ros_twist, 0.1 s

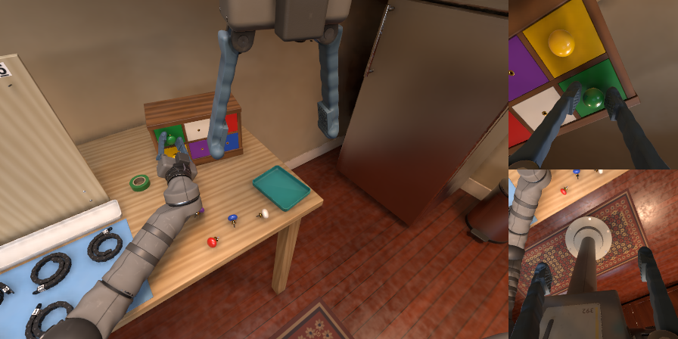R 327 -94 1255, 0 0 -100, 5 -100 0, 124. L 763 99 949, 99 13 1, -11 79 60, 35. Camera 100 -18 1430, 70 -16 -70, -22 -98 0

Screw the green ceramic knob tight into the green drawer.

right_twist: {linear: {x: 0.000, y: 0.000, z: 0.000}, angular: {x: 0.00, y: 0.00, z: 0.00}}
right_gripper: {position: 0.124}
left_twist: {linear: {x: 0.000, y: 0.000, z: 0.000}, angular: {x: 0.00, y: 0.00, z: 0.00}}
left_gripper: {position: 0.019}
